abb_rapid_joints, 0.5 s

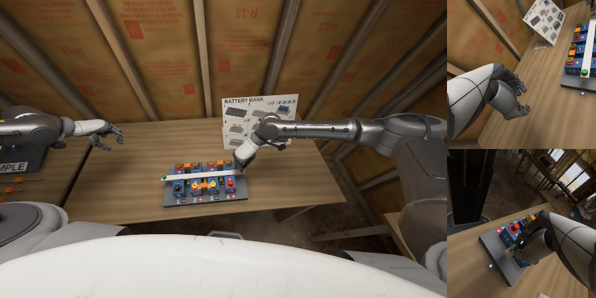R joints 63 46 -81 115 99 -54 -56, 456 -50 157, 1 0 -100, -59 81 0, 10, tips 16 37 135, 26 62 136, 6 62 135, -11 46 60. L joints 50 111 -85 126 90 -15 -5, 453 499 262, -1 0 -100, -86 51 0, 30, tips 15 -27 134, 26 -73 136, 7 -73 135, -11 -44 71. Torso joints 924. Base. Head 5 55. Camera 127 10 762, 57 5 -82, 9 -100 0
T_ROB_R: MoveAbsJ [62.8,46.0,-80.8,115.0,98.7,-53.9,-55.9], vmax, fine, tool0;
T_ROB_R: g_MoveTo 9.7;
T_ROB_R: Set_thumb [16.2,36.5,134.5];
T_ROB_R: Set_index [26.1,62.5,136.1];
T_ROB_R: Set_middle [6.4,62.3,135.1];
T_ROB_R: Set_ring [-10.6,46.2,60.1];
T_ROB_L: MoveAbsJ [49.7,110.5,-84.7,126.5,90.2,-14.6,-4.8], vmax, fine, tool0;
T_ROB_L: g_MoveTo 29.9;
T_ROB_L: Set_thumb [14.8,-27.3,133.9];
T_ROB_L: Set_index [25.6,-73.5,135.5];
T_ROB_L: Set_middle [7.3,-73.4,135.2];
T_ROB_L: Set_ring [-11.0,-43.5,71.5];
Set_torso [924.3];
Set_base [0.0,0.0,0.0];
Set_head [5.3,55.1];

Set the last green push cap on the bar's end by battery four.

T_ROB_R: MoveAbsJ [62.5,45.8,-80.9,114.7,98.5,-53.7,-56.0], vmax, fine, tool0;
T_ROB_R: g_MoveTo 0.0;
T_ROB_R: Set_thumb [17.2,45.8,131.5];
T_ROB_R: Set_index [24.9,54.9,133.2];
T_ROB_R: Set_middle [6.1,59.3,133.2];
T_ROB_R: Set_ring [-10.6,45.7,60.7];
T_ROB_L: MoveAbsJ [49.7,110.5,-84.7,126.5,90.4,-14.6,-4.9], vmax, fine, tool0;
T_ROB_L: g_MoveTo 29.8;
T_ROB_L: Set_thumb [14.6,-26.8,134.0];
T_ROB_L: Set_index [25.7,-73.7,134.8];
T_ROB_L: Set_middle [7.3,-73.3,135.2];
T_ROB_L: Set_ring [-11.0,-43.2,71.8];
Set_base [0.2,-0.2,0.0];
Set_head [5.4,55.1];
